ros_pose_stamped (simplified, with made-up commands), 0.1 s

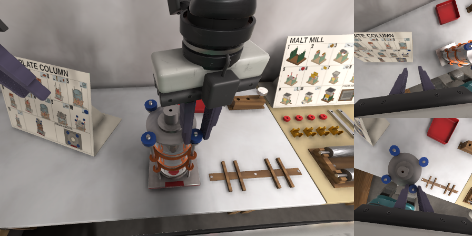R 303 -54 274, 0 0 -100, 20 -98 0, 28. L 403 278 319, 14 -4 -99, -25 -97 0, 37. Base. Head -4 51. Camera 146 -6 523, 63 -4 -78, -7 -100 0
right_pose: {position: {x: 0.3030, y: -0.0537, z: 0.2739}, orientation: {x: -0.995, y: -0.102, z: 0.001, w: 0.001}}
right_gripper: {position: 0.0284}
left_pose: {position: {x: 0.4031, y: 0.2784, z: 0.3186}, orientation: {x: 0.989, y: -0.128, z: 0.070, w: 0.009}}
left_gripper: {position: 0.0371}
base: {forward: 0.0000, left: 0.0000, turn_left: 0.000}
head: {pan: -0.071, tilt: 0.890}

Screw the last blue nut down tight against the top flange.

right_pose: {position: {x: 0.3030, y: -0.0537, z: 0.2729}, orientation: {x: -0.989, y: 0.150, z: 0.001, w: 0.002}}
right_gripper: {position: 0.0151}
left_pose: {position: {x: 0.4031, y: 0.2785, z: 0.3181}, orientation: {x: 0.989, y: -0.127, z: 0.069, w: 0.009}}
